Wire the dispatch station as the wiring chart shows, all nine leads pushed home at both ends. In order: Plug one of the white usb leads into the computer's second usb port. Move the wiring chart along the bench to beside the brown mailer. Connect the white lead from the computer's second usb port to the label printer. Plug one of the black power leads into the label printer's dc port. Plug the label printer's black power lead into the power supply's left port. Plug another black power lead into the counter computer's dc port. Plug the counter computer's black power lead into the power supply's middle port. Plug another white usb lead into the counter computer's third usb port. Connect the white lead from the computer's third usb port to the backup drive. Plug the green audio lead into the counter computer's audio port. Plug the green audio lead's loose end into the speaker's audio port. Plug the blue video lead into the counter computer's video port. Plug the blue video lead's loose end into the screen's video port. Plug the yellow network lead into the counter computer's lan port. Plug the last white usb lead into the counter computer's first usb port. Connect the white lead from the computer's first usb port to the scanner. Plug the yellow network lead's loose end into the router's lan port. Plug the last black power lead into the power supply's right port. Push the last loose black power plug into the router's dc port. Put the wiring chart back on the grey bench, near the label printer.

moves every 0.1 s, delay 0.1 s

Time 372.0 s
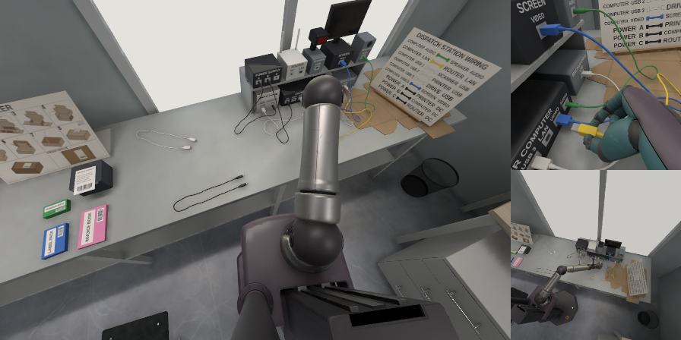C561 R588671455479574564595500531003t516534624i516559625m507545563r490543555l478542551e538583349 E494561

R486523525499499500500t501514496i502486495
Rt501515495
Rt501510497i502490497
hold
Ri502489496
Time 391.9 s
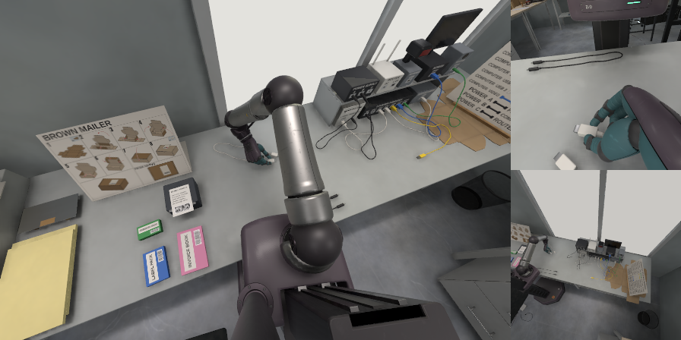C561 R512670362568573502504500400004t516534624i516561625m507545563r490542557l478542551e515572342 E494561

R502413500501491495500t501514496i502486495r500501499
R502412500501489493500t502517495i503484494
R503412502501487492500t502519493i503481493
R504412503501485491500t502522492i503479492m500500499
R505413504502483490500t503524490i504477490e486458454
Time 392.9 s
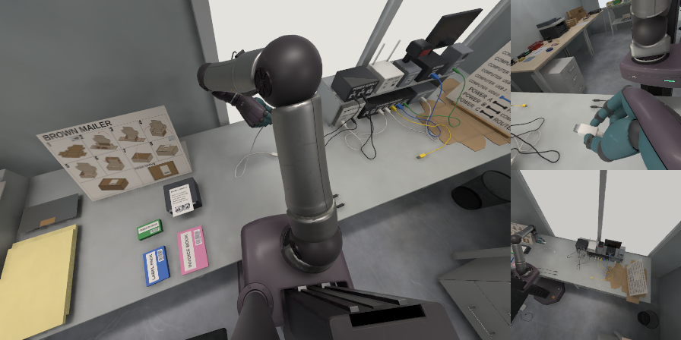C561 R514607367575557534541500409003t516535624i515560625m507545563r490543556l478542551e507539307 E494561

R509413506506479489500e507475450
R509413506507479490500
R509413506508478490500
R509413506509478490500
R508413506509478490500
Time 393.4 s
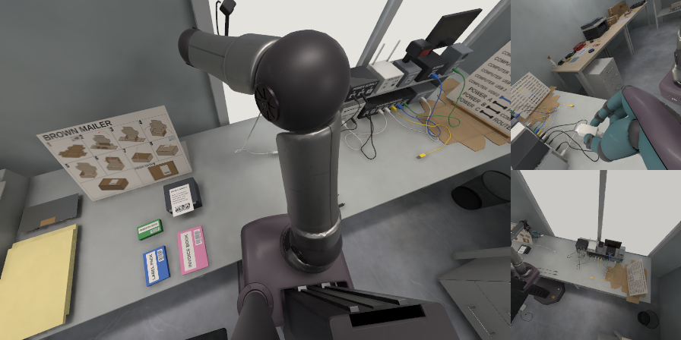C561 R517573370568545559565500424003t516535624i515560625m507545563r490543556l478542551e512530290 E494561

R508413506509479491500
R508413506509480492500
R508412505509482494500
R506414503509486494500
R498422491509495494500
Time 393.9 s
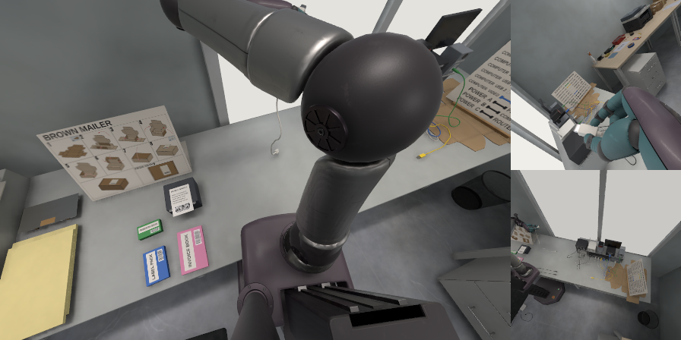C561 R519540374553531579583500444003t516535624i515560625m507545563r490543556l478542551e522526278 E494561

R490435479510505493500e493501498
R485458475509510493500e480503498
R486477477508510494500e472504493
R488492480507509495500e469504488
R491496481506508495500t503521492i504479491e469505485
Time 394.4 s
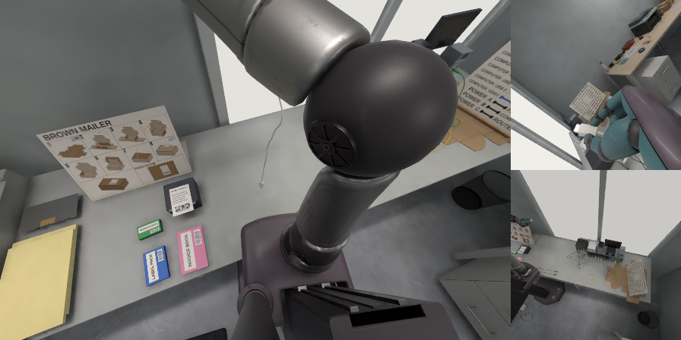C561 R516520368559518579580500440003t516535624i515560625m507545563r490543556l478542551e516526276 E494561

R492499482505508496500t502514496i503486495l500500499e468506485
R492499482505508496500t501511497i502489497e468507485
R492499483505508496500i501489496e468508486
R491500481505509496500e466510486
R489500477506511495500e458515484
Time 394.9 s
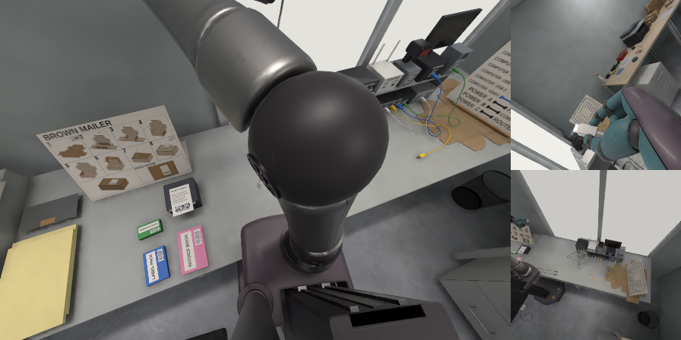C561 R512519361568509573573499432004t516534625i516561625m507545562r490543556l478542550e505529270 E494561

R488500475507512494500e453519483
R490499479506510495500e462516486
Re477511491
hold
hold
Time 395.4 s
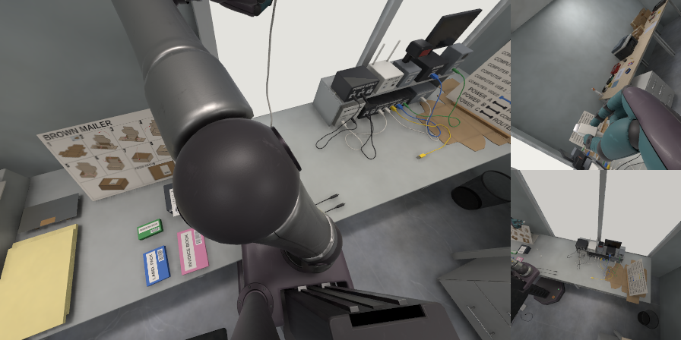C561 R509519354576500564564500424004t516534625i516561625m507545562r490543556l478542550e493534266 E494561

hold
R501500499
hold
hold
hold
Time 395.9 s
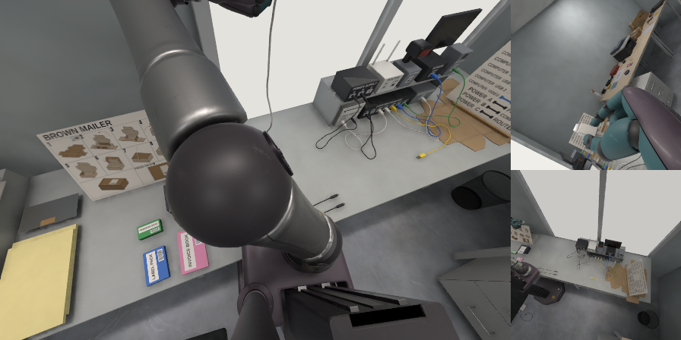C561 R508519354577500564564500423004t516534625i516561625m507545562r490543556l478542550e492534266 E494561

hold
B499497500
B497491500
B494481500
B490471500
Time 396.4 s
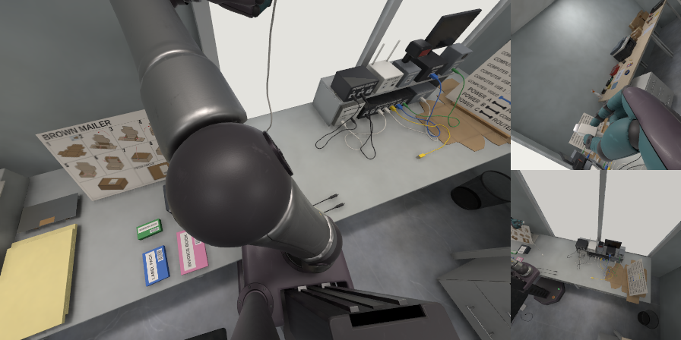C561 R509519354577500564564500423004t516534625i516561625m507545562r490543556l478542550e494534265 E494561

B487462500
B484455500
B482448501
B480441501
B478436501
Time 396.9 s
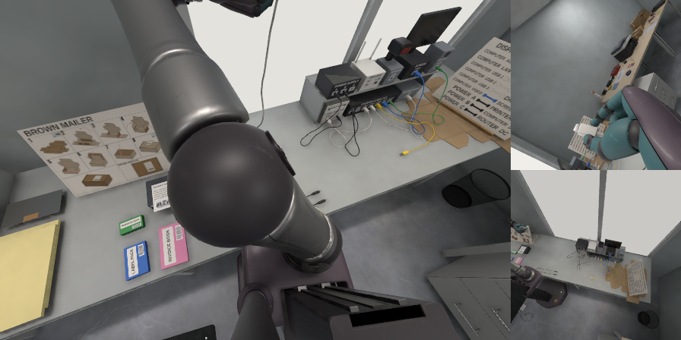C561 R509519354577500564564500423004t516534625i516561625m507545562r490543556l478542550e496534265 E494561

B477433500
B477432500
B477432500
B477432501
B477434501
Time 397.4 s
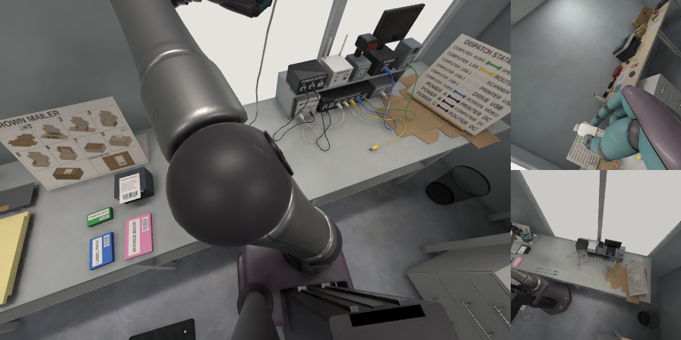C561 R508519354577500564564500423004t516534625i516561625m507545562r490543556l478542550e496534265 E494561

B478437501
B480443500
B483449500
B485456500
B488464500
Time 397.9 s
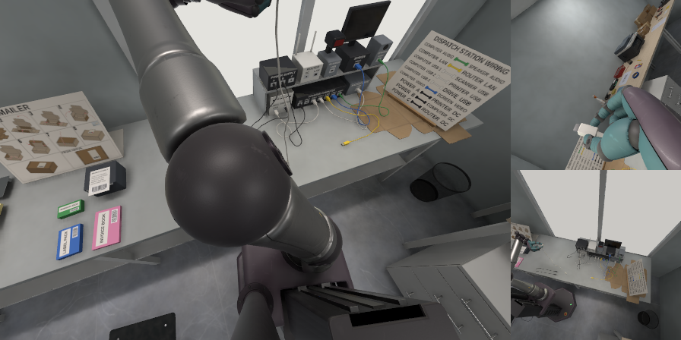C561 R508519354577500564564500423004t516534625i516561625m507545562r490543556l478542550e494534265 E494561

B491473500
B494483500
B497492500
hold
hold
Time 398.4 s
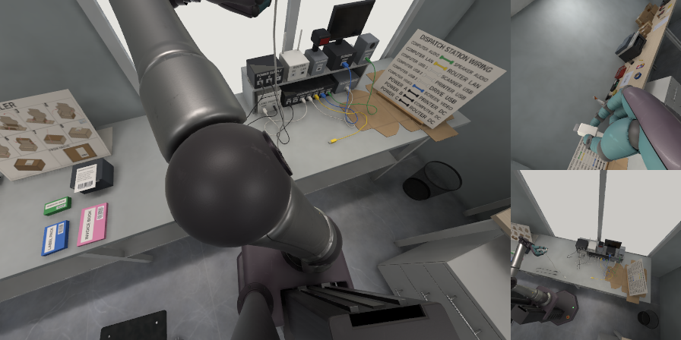C561 R508519354577500564564500423004t516534625i516561625m507545562r490543556l478542550e491534266 E494561

hold
hold
hold
hold
hold
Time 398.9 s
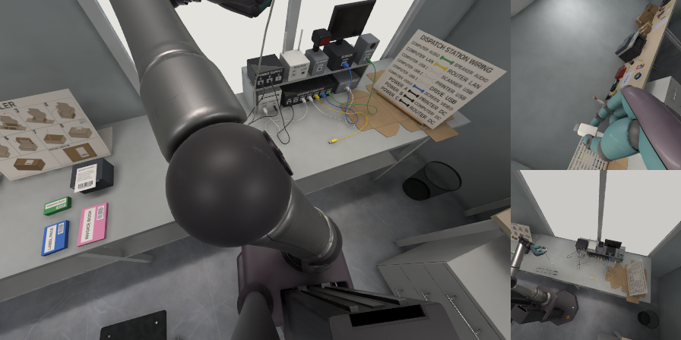C561 R508519354577500564564500423004t516534625i516561625m507545562r490543556l478542550e492534266 E494561

hold
hold
hold
hold
hold
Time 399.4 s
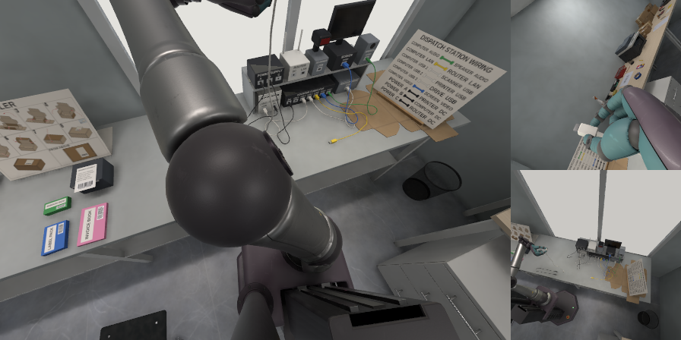C561 R508519354577500564564500423004t516534625i516561625m507545562r490543556l478542550e492534266 E494561

hold
hold
hold
hold
hold
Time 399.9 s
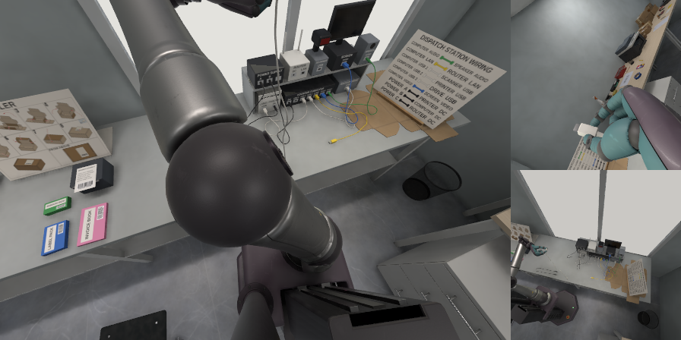C561 R508519354577500564564500423004t516534625i516561625m507545562r490543556l478542550e492534266 E494561

hold
hold
hold
hold
hold
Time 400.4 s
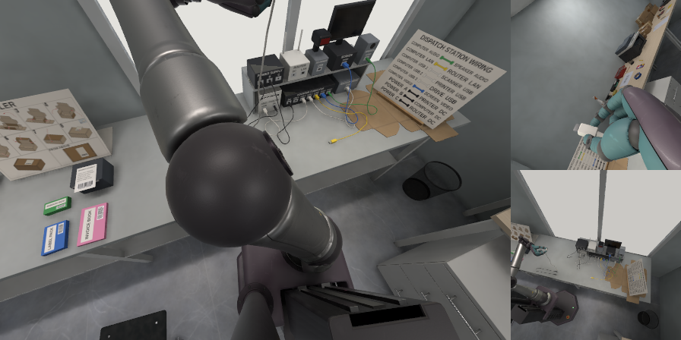C561 R508519354577500564564500423004t516534625i516561625m507545562r490543556l478542550e492534266 E494561

hold
hold
hold
hold
R514506506500499500500e498501497
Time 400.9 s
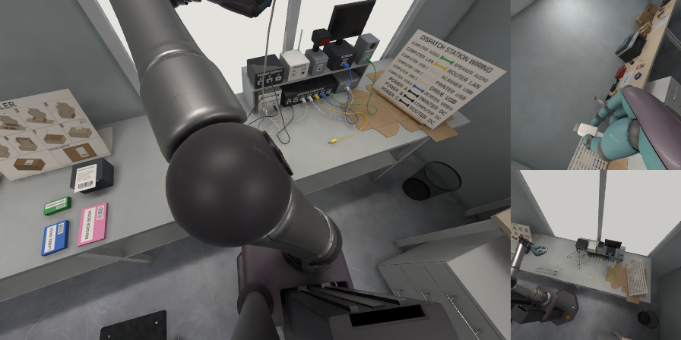C561 R508519354577500564564500423004t516534625i516561625m507545562r490543556l478542550e492534266 E494561

R528512514500497500500e496502494
R546520523500496500500e500500494
R558524530500494500500e509496498
R566528534500493500500t502515495i502487496l500500501e517492503
R571530537500493501500t503517494i503484495e521490508
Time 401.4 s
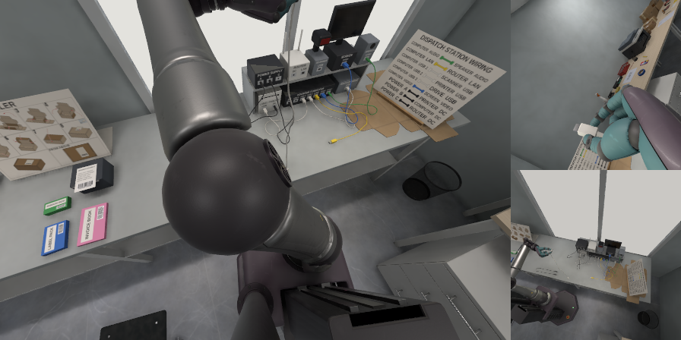C561 R521525361574499567567500426004t516534625i516561625m507545562r490543556l478542550e494533265 E494561

R572530537500493501500t503520493i503482494e523489513
R572530538500493501500t503521492i504479492e523490517
R572531538500492500500t502524491i504476490e519493520
R572531538499492500500t502524490i504475489l501500500e512497523
R572531537499492500500e505500526
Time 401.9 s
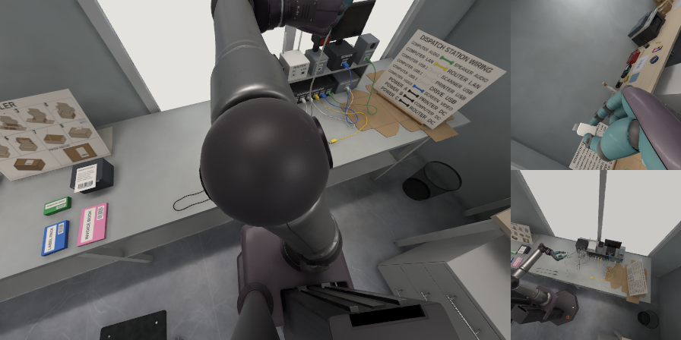C561 R547536376568499574574500432003t517535624i516561626m507545562r490543556l478542551e500531271 E494561

R572530537499492501500e500503532
R572530537500492501500
R572530538500492501500
R572531538500492500500
R572532537499492501500
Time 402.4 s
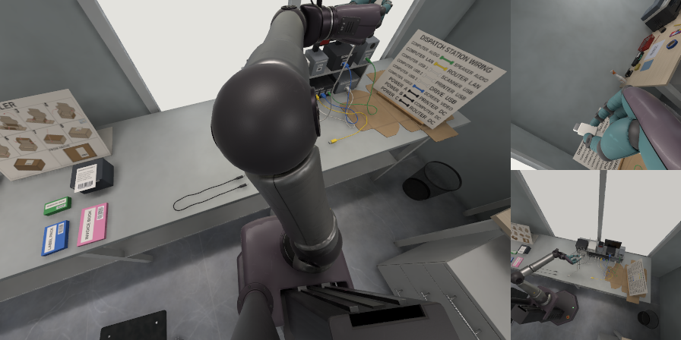C561 R573547391560499580580500440003t517535624i515561625m507545562r490543556l478542551e499533286 E494561

R570536535498491501500e503519556
R566543533496490503500e505521555
R554554526493487504500
R540565518490484506500
R522574506487482507500
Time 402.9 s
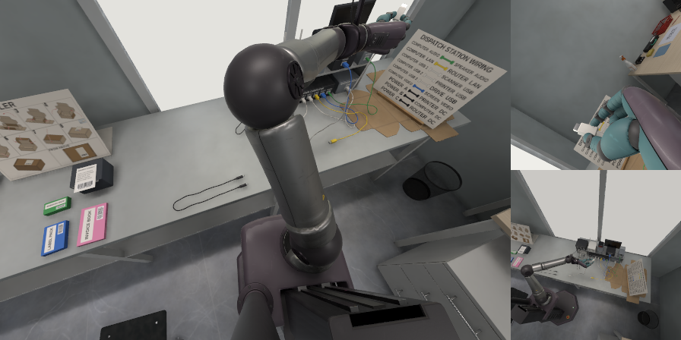C561 R597563405550504587587500450003t517535624i515561625m507545562r490543556l478542551e500540305 E494561

R506579497484481508500
R494582490482481508500
R487582486481481507500
R483581485480481506500
R481580485480480505500
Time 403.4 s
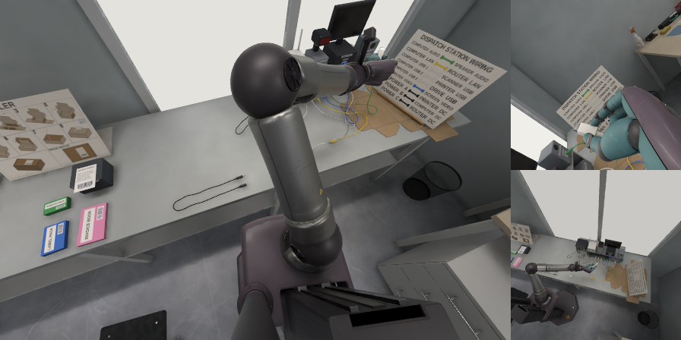C561 R597593404526526593596500473003t517535624i515561625m507545562r490543556l478542551e505540308 E494561

R479579486480480504500
R479578487481480503500
R479577487481480502500
R479577488481480500500
R479578488480480499500
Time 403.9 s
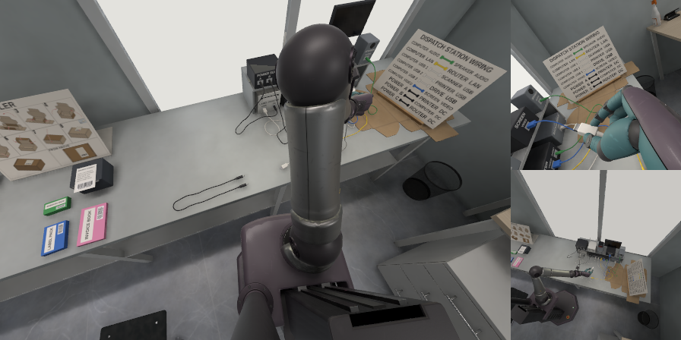C561 R589625399502550587600500498003t517535624i515561625m507545562r490543556l478542551e520538311 E494561

R478579491480480499500t501523491e523520534
R476577500481481498500e516527540
R473574511483483498500t500520492i504478491e507534543
R471564530486486498500t501522491i505476490e496539544
R469553546489489498500t501524491i505475489
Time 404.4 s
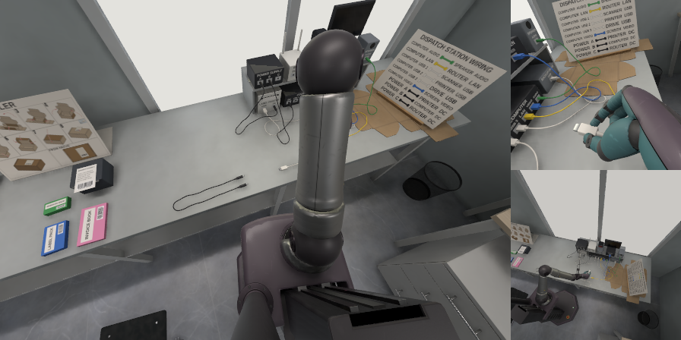C561 R579655398484569570598500522003t516535624i515561625m507545562r490543556l478542551e526548326 E494561

R469539561t501524490
R469528570496496499500
R470520575
R471516577
R472516576
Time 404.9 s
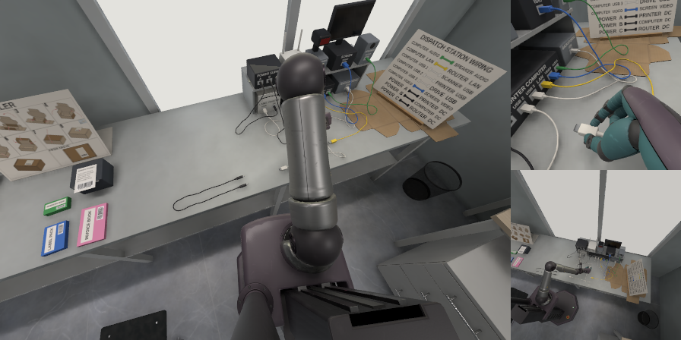C561 R567670425480575563595500530003t516535624i515560625m507545562r490543556l478542551e516565338 E494561

R473517572
R476517561
R481514547
R487509530
hold
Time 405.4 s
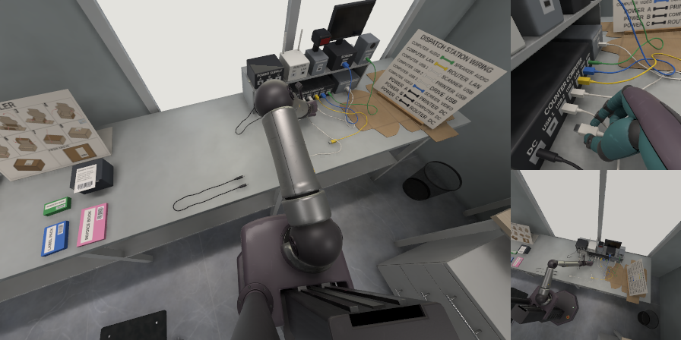C561 R558676447480575563595500530003t516535624i515560625m507545562r490543556l478542551e507584345 E494561

Rt501517494i503481493
Rt500510497i502488496
hold
hold
R499499503501500500500
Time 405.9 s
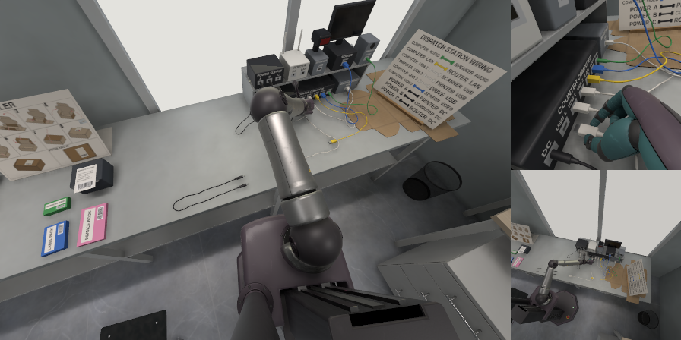C561 R557677449480575563595500530004t516534624i515561625m507545562r490543556l478542551e505586346 E494561

R497499507
R496499509
R496499510501500500500
R497499508
R497499507
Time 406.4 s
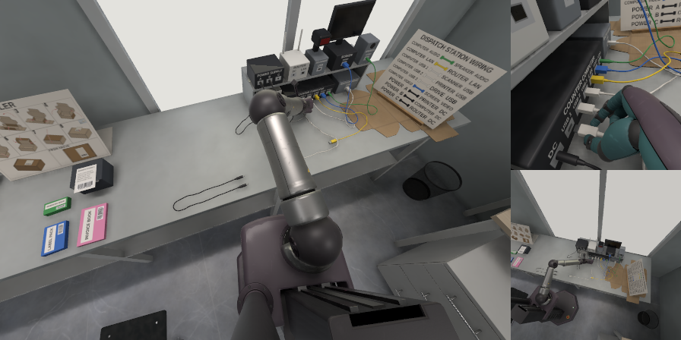C561 R556677452480575564595500530004t515534624i515560625m507545562r490543556l478542551e504589346 E494561

R498500504500502500500
R498499503500504500500
R498499502
Rt503513496i502487495
Rt504515495i503484494
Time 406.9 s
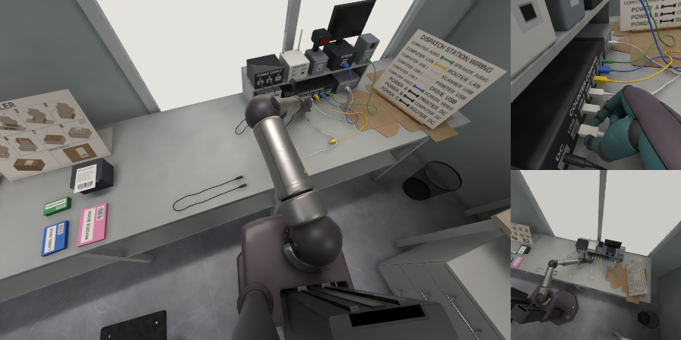C561 R555677454482575564596500527004t514534624i515561625m507545562r490543556l478542551e501594346 E494561

Rt504518494i503482493
Rt504520493i504480492
Rt504523492i504478491
R500499501t505529488i505472487
R498499502t505533484i505467482
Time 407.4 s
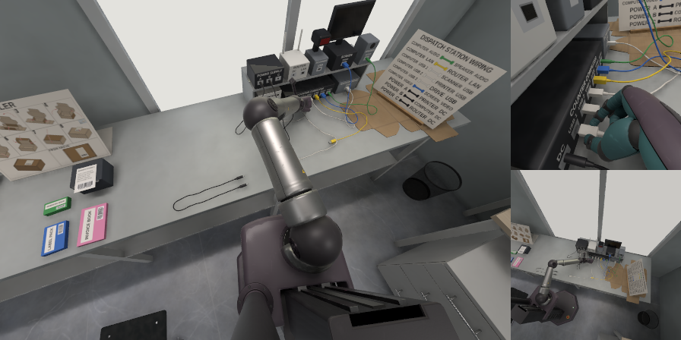C561 R555677454482575564596500527003t515534624i517560625m507545562r490543556l478542551e500594346 E494561

R496499504t506534483i506466482
R496499504
hold
hold
hold
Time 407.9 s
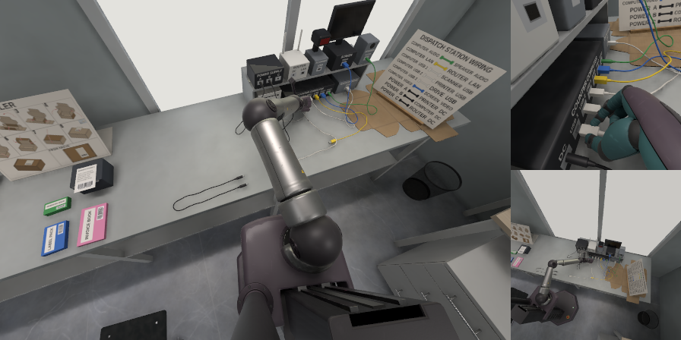C561 R555677454483575564596500526002t514536624i516561625m507545562r490543556l478542551e500595346 E494561

hold
R497499503
R497499504
R496499505
R494499507t508532484i507466482
R494499508
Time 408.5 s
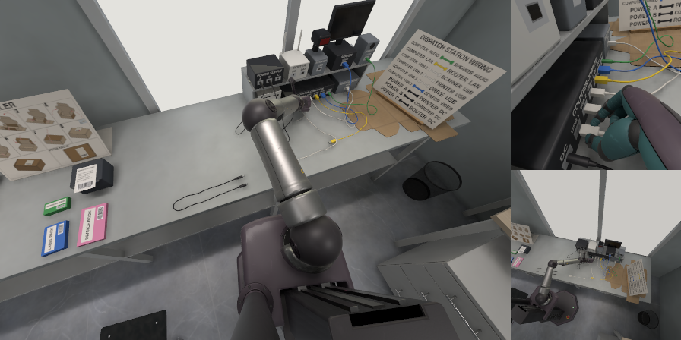C561 R555677455483575564596500526002t514536624i516561625m507545562r490543556l478542551e499596346 E494561

R493499509
hold
hold
R495499505
hold
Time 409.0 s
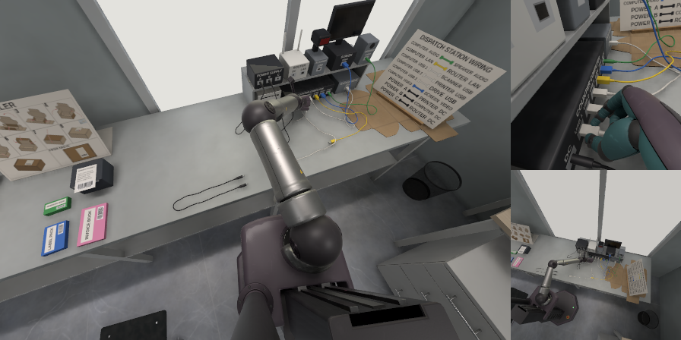C561 R554677456483575564597500526002t514536624i515561625m507545562r490543556l478542551e499597347 E494561

hold
R500499500
R505499496
R506499496
hold
